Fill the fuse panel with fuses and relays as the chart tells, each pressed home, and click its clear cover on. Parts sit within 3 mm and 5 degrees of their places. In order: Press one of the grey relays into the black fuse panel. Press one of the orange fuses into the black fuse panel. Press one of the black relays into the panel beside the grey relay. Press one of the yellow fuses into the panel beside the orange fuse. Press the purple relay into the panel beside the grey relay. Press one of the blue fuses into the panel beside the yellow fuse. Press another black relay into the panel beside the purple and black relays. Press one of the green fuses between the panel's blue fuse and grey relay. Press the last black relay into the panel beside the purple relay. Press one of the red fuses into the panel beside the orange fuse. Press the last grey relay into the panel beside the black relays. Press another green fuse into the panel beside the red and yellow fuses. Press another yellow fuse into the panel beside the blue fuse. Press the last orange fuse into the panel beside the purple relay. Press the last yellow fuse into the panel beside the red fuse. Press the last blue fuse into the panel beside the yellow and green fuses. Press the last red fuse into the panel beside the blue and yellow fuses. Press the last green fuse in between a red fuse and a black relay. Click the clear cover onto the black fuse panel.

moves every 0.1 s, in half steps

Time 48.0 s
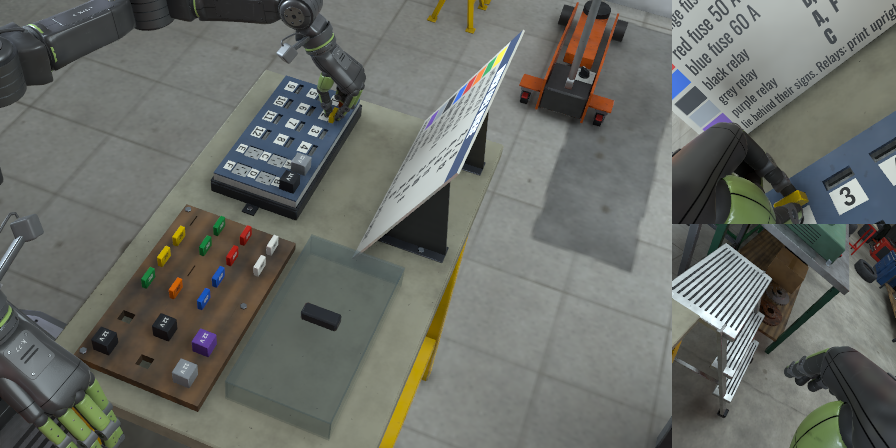C547 R442714374500600500589500455096t515488623i521606624m504606625r487607622l472604602e358709384 L518772574491600504407491535000t515465624i517448625m507455563r490457556l478458551e429736603

L497504503
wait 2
L497502503t503473488i506528485
L497498503t501490497i502510496
L497494503t500501500i500499500
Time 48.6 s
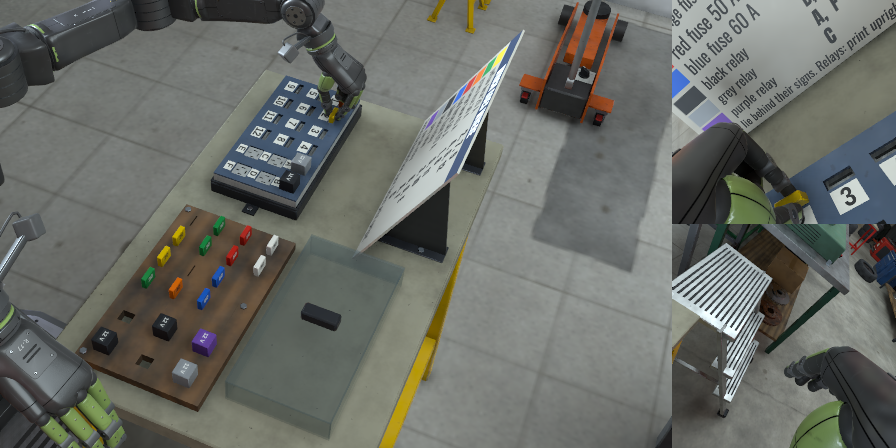C547 R442713374500600500589500455096t515488623i521606624m504606625r487607622l472604602e358709384 L518772574491599504407490535000t515465624i516447625m507455563r490457556l478458551e429735603

L497488501t500503500i500497500
L496470499t500505500i499496500e504488495
L492454488t500516500i499481499m500502503r500502503l500502504e504484495
L483454461i499477498m500501503r500503504l500501503e502486494
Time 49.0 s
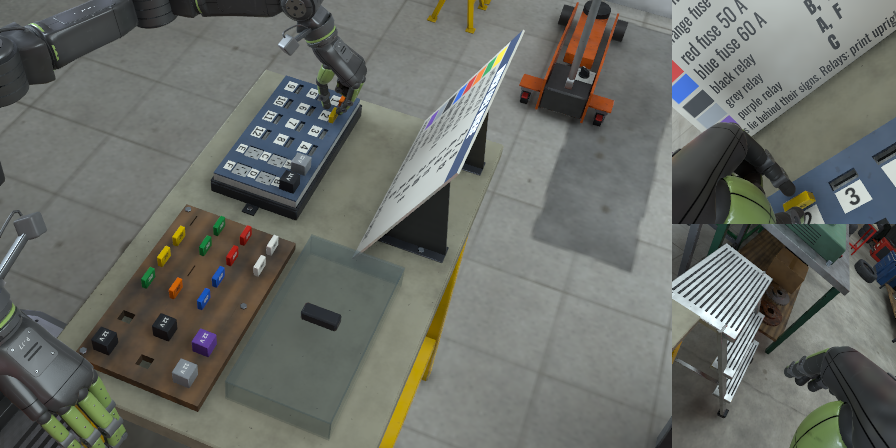C547 R442713374500600500589500455096t515488623i521606624m504606625r487607622l472604602e358708383 L517767574490599504407489535009t515472624i516441626m507455564r490458557l478459552e429733602

L474466436t500510500i499484499m500501508r500501505l501502506
L466478417501500498500t500502500m500501507r500500503
L464488408499500497500i500501501m500500506r500500502l500500503
L462496407i500501501m500500504r500500502l500500502
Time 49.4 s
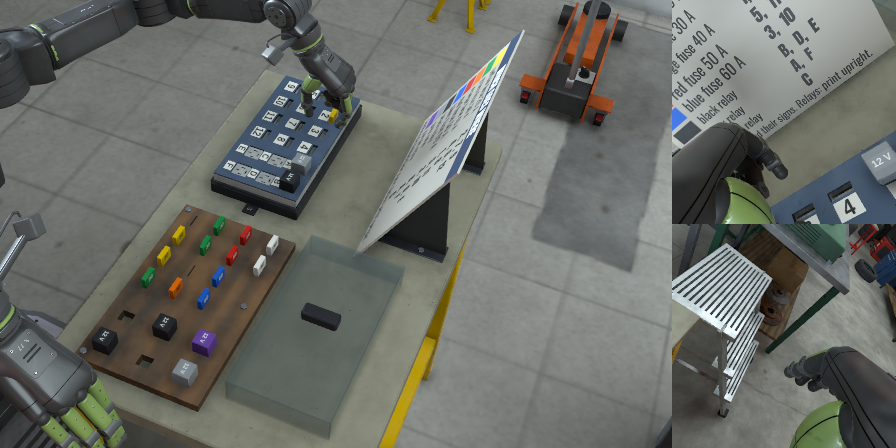C547 R442713374500600500589500455096t515488623i521606624m504606625r487607622l472604602e359709384 L511762557492600504407491535026t515481624i515425625m507457572r490459562l478461557e430732601

L461496404498502499500r500500502
L459496404r500500502
L459498404499500497500r500500502l501500501e517490479
L462498403497500497500r500500502l501500501
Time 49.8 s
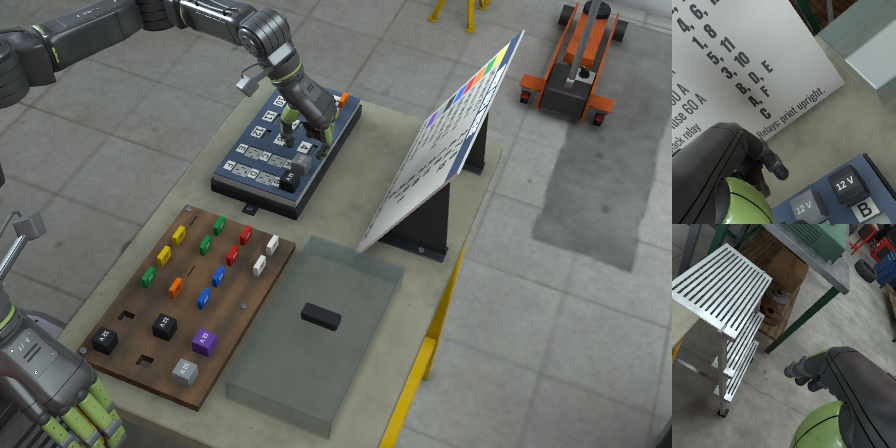C547 R442713374500600500589500455096t515488623i521606624m504606625r487607622l472604602e359709384 L502762536493600504407492535025t515481624i515425626m507457574r490459564l478461559e434732597

L463496405
L461498404499502497500
L461498404
L460498406499500497500r500501501
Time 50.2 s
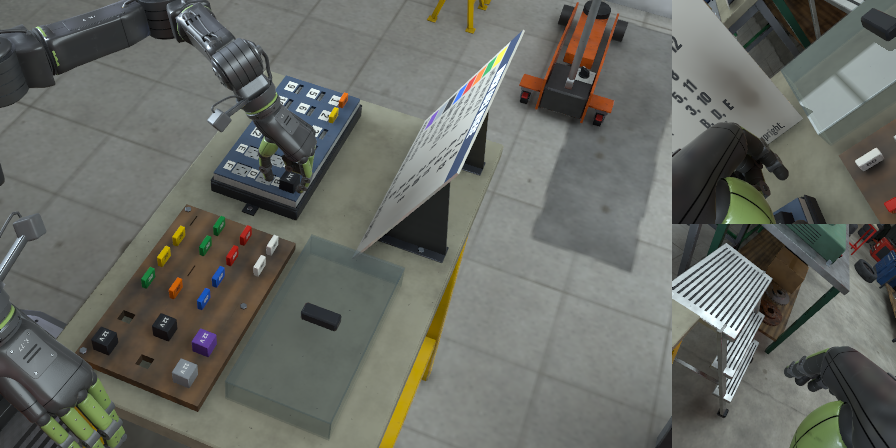C547 R442714374500600500589500455096t515488623i521606624m504606625r487607622l472604602e358709384 L494762515495600503407494536025t515481624i515425626m507457574r490459565l479461559e440730588

L461498404e529488445
L461496404499502497500e528482436
L462496407497502497500
L460498406
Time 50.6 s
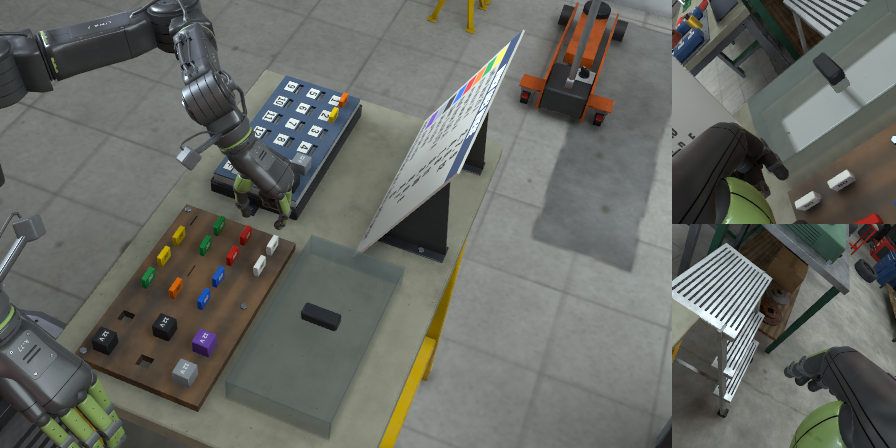C547 R442714374500600500589500455096t515488623i521606624m504606625r487607622l472604602e358709384 L486762493497600502407496537025t515481624i515425626m507457574r490460566l479461559e446728575

L460498406499500497500
L462498407499500497500
L462498407e513488419
L461498404499502497500e508488415
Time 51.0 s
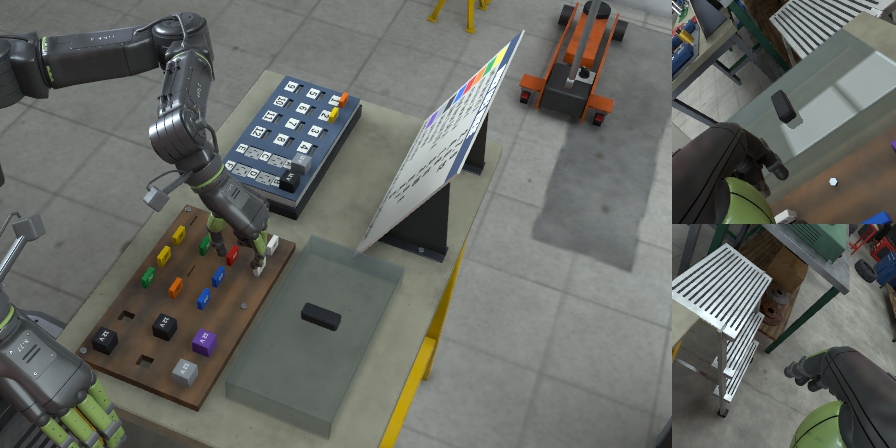C547 R442713374500600500589500455096t515488623i521606624m504606625r487607622l472604602e358709384 L478762472498600501407497537025t515481624i515425626m507457574r490460566l479461559e450725557

L462498407e503490413
L462506407499500497500e498496409
L464512412497500497500e494502413
L472528437e494510439
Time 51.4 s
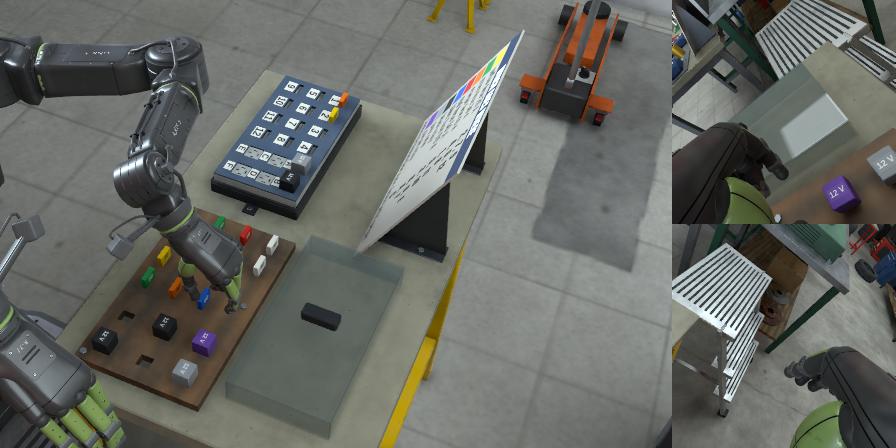C547 R442714374500600500589500455096t515488623i521606624m504606625r487607622l472604602e358709384 L470763451500600501407499537025t515481624i515425626m507457574r490460566l479461559e450724537

L483540463
L491536484
L497526497
L499512504
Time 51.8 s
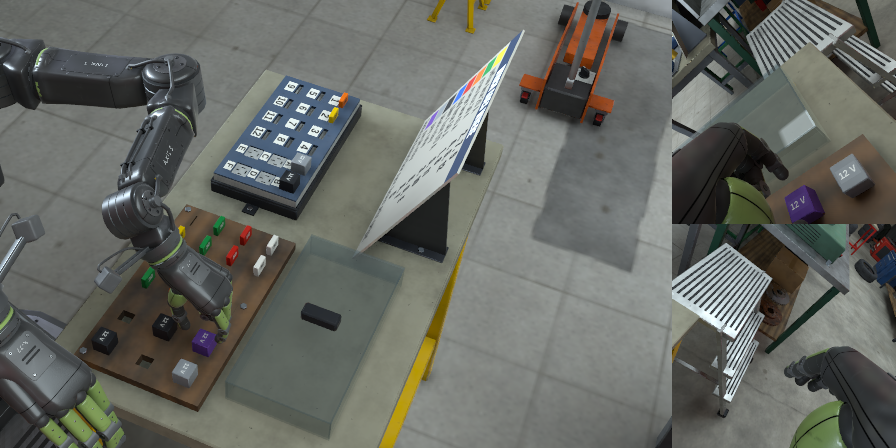C547 R442714374500600500589500455096t515488623i521606624m504606625r487607622l472604602e358709384 L468771446500600500407500537025t515481624i515425626m507457574r490460566l479461559e450728532

L499502504
hold
hold
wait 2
L502498505
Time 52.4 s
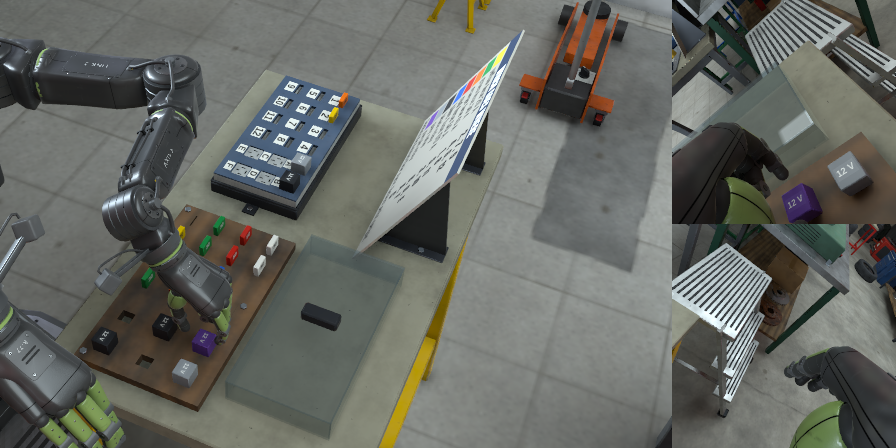C547 R442714374500600500589500455096t515488623i521606624m504606625r487607622l472604602e358709384 L468772446500600500407500537025t515481624i515425626m507457574r490460566l479461559e450728532

hold
hold
hold
L499514504t500495500i500505500
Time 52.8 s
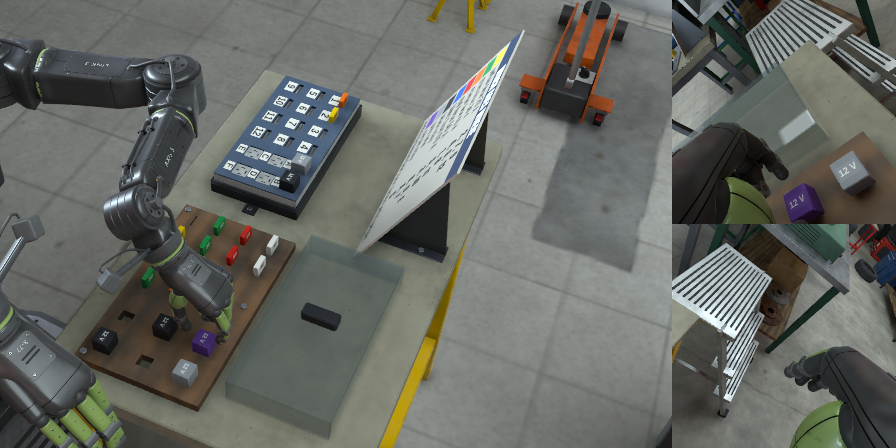C547 R442714374500600500589500455096t515488623i521606624m504606625r487607622l472604602e358709384 L468772446500600500407500537025t515481624i515425626m507457574r490460566l479461559e450728533

L499530504
L499528504i500506500
L499516504t500496500i500506500
L499506502i500506500
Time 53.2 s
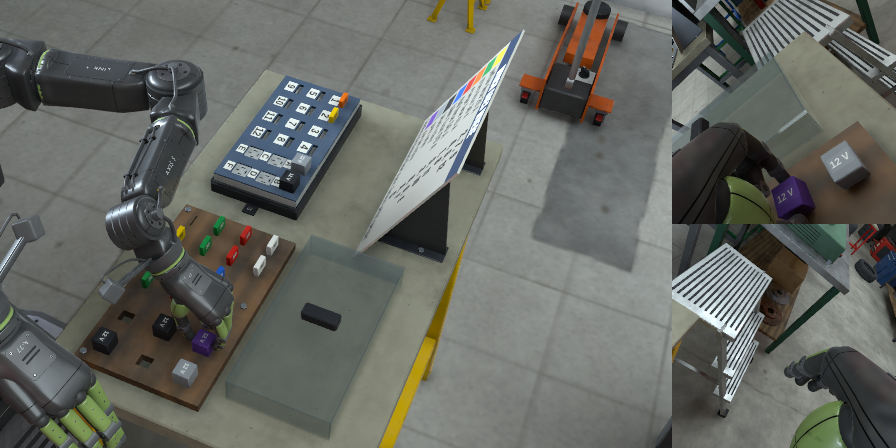C547 R442714374500600500589500455096t515488623i521606624m504606625r487607622l472604602e358709384 L468778446500600500407500537016t515475624i515432626m507457574r490460566l479461559e450731533

Lt500496500i500506500
Lt500496500i500501500
Lt500498500i501505499
Lt501490497i502513496m500500498r500499498l500500498
L499496502t501482495i503521493m500500497r500500497
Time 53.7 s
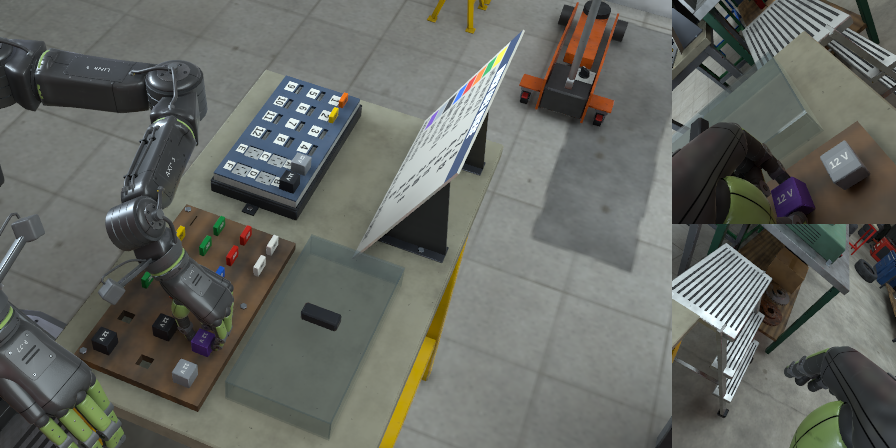C547 R442714374500600500589500455096t515488623i521606624m504606625r487607622l472604602e358709384 L468778446500600500407500537013t515474624i515435626m507457574r490460566l479461559e450731533

L499480502t501479493i503522492m500500497r500500497l501500497
L499460504m500500497r500500497
L501440509t502479493m500500497r500500497l501499498
L504428521i504522493m500500497r500500497l500500498e498462516
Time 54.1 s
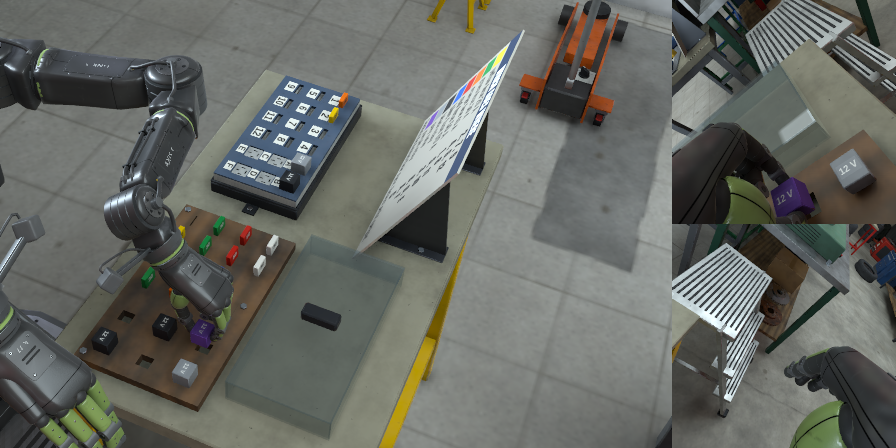C547 R442714374500600500589500455096t515488623i521606624m504606625r487607622l472604602e358709384 L468770447500600500407500537012t515473624i515436625m507457570r490460562l479460556e450728533

L509430547m500500497r500500497l500500498e501462541
L516440573
L523462593t502480494i503522492m500500497r500499497l500499498
L524484602
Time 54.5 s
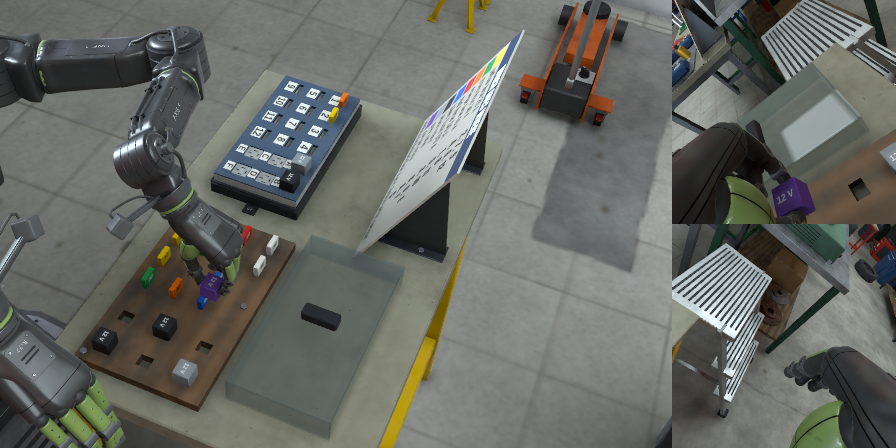C547 R442714374500600500589500455096t515488623i521606624m504606625r487607622l472604602e358709383 L472758461500600500407500538011t515473624i516436626m507457567r490460559l479460554e450723547

L523496604m500500497r500499498l500499498
L523498604e487508596
L523498604500502500500t503480494m500499498r500499499l500499498e480510598
L523496604e475514595
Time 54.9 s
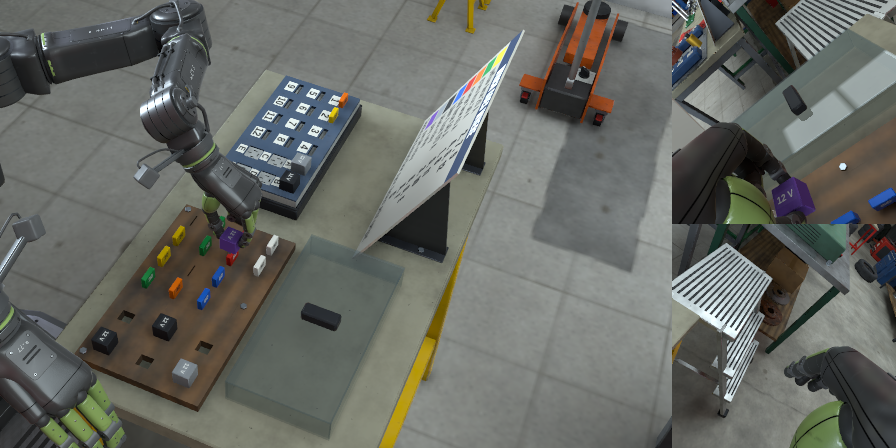C547 R442714374500600500589500455096t515488623i521606624m504606625r487607622l472604602e358709384 L477758484500600500408500538012t515473624i516436626m507456564r490459557l478459552e448725569

L524498602e469510587
L522500601m500499499r499499499
L523498604
L524496602
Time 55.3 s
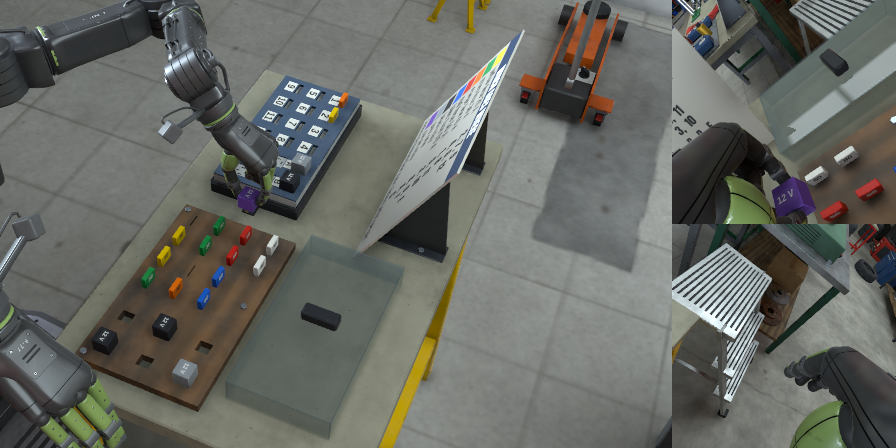C547 R442713374500600500589500455096t515488623i521606624m504606625r487607622l472604602e358709384 L482758507500600499408501538012t516473624i516436626m507455563r490458556l478458551e439728589

L522498601
L522498601
L522498601
L522502600
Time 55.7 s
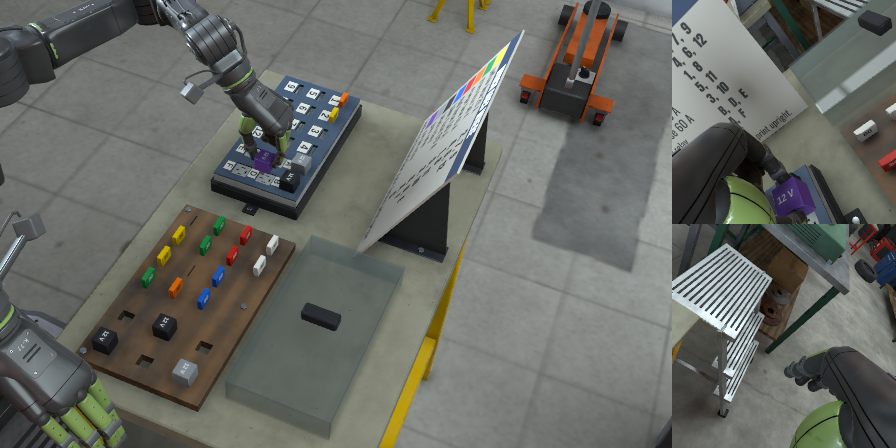C547 R442713374500600500589500455096t515488623i521606624m504606625r487607622l472604602e358709384 L487758529500600499408501538012t516473624i516436626m507455563r490458556l478458551e429732603

L518508585
L512516561
L507520535
L501520513
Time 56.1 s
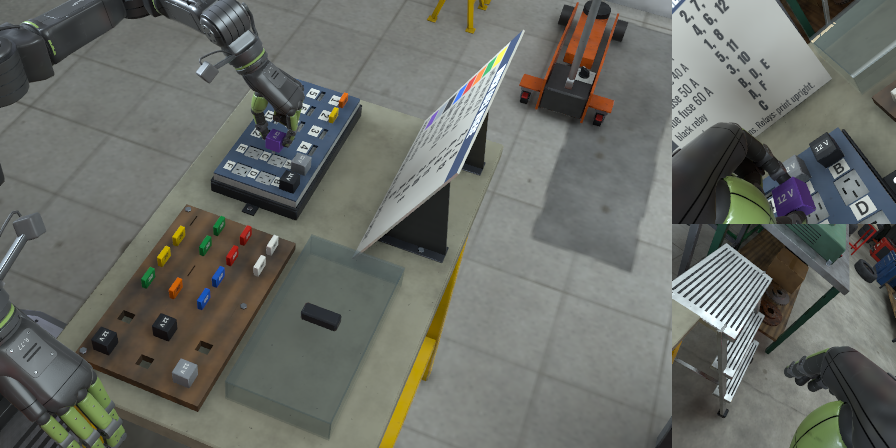C547 R442713374500600500589500455096t515488623i521606624m504606625r487607622l472604602e358709384 L491762544500600499408500538012t516473624i516436626m507455563r490458556l478458551e421734610

L497510501
hold
hold
hold
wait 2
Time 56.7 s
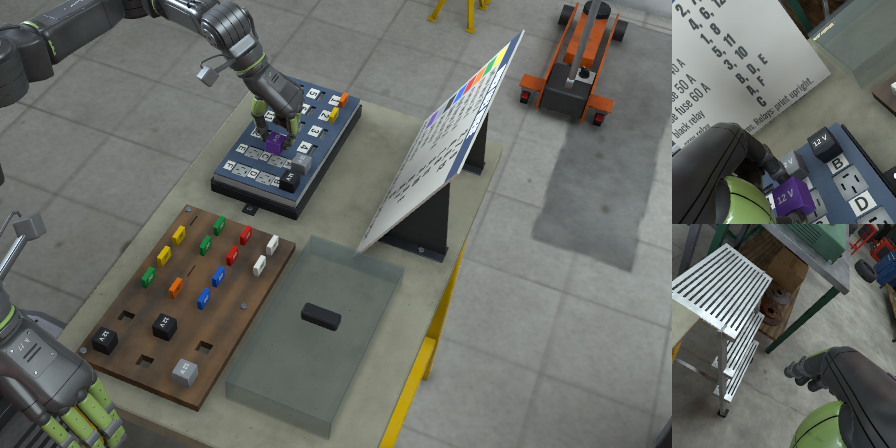C547 R442713374500600500589500455096t515488623i521606624m504606625r487607622l472604602e358709384 L491763544500600500408500538012t516473624i516436626m507455563r490458556l478458551e421735610

L497496497
hold
hold
hold
L500506500t504470489i505531486r500499500
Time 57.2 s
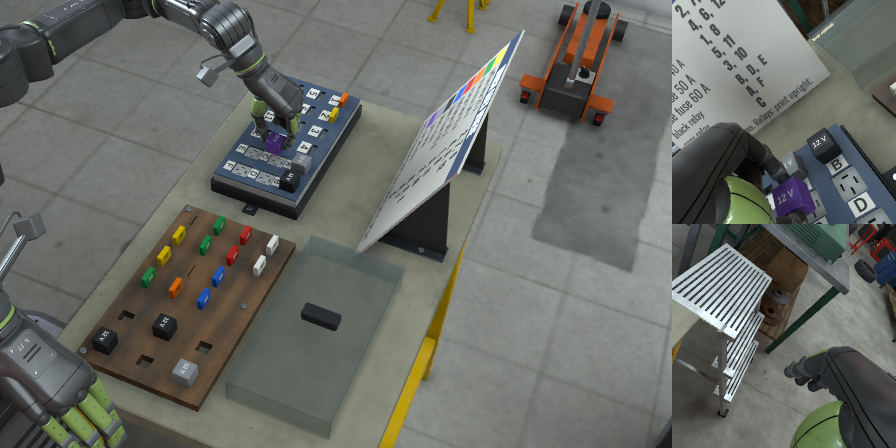C547 R442713374500600500589500455096t515488623i521606624m504606625r487607622l472604602e358709384 L491763544500600500408500538012t516473624i516436626m507455563r490458556l478458551e421735610

L504514501t505465485i506535482
L501520503t505463484i507537481
L499524502
L498526499
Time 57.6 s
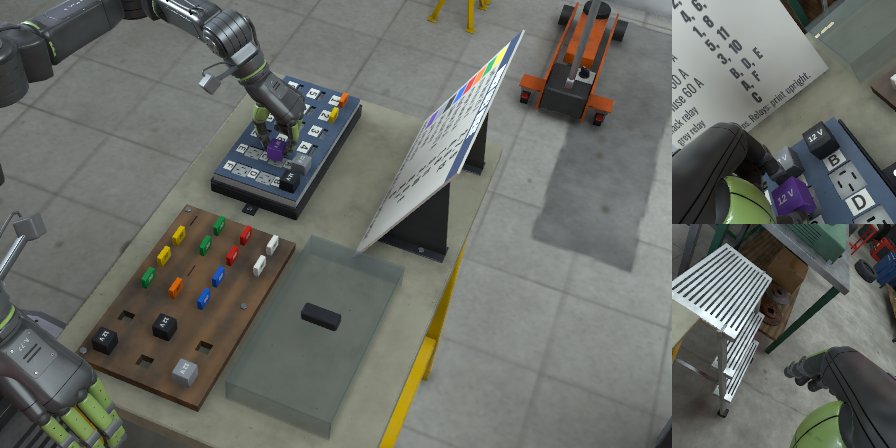C547 R442713374500600500589500455096t515488623i521606624m504606625r487607622l472604602e358709384 L492768544500600500408500538012t517473624i515437625m507455562r490457556l478458551e420736611

L496530499
L496534500
L495544502
L496542505t502463484
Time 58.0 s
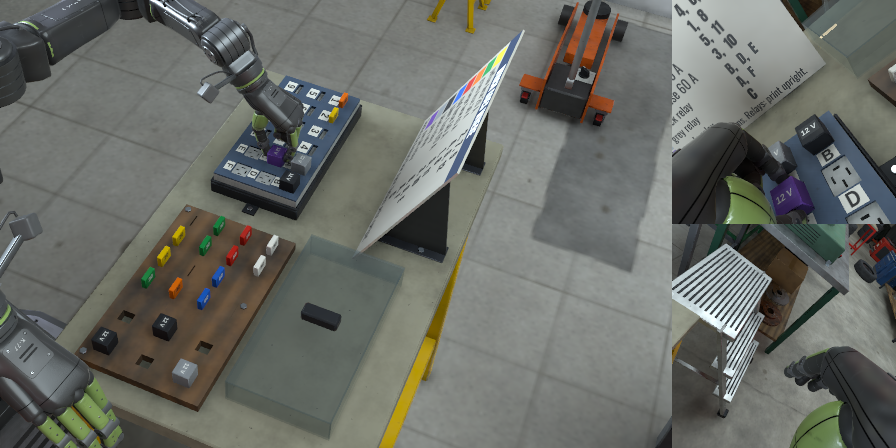C547 R441713374500600500589500455096t515488623i521606624m504606625r487607622l472604602e359709384 L492771544502600499408503538011t516472624i515436625m507455562r490457556l478458551e419736611

R504500501 L495532502
L497520501
L498506499
L498504499
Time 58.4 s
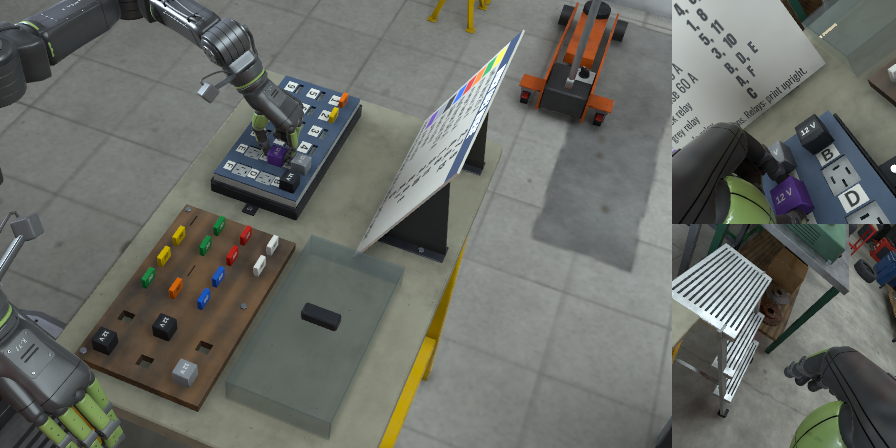C547 R442714374500600500589500455096t515488623i521606624m504606625r487607622l472604602e358709384 L491771544501600499408501538011t516472624i515436625m507455562r490457556l478458551e419736611

hold
hold
hold
L497502501t502472490i505529488
L497500501t501490497i502510497
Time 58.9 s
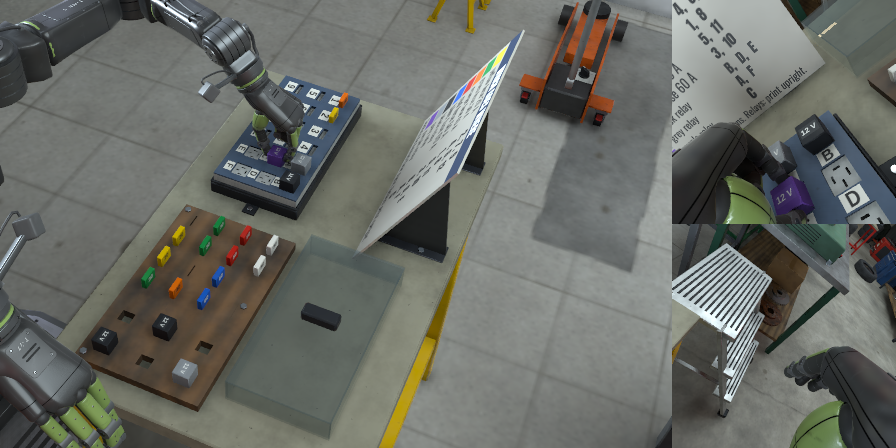C547 R442713374500600500589500455096t515488623i521606624m504606625r487607622l472604602e359709384 L491771544501600499408501538012t516472624i515436626m507455562r490457556l478458551e419736611

L498496499t500501500i500499500
L496488499t499503500i498497500
L495470496t499505500i499495500
L494456487t499506500i500494499m500501505r500502503l500501504
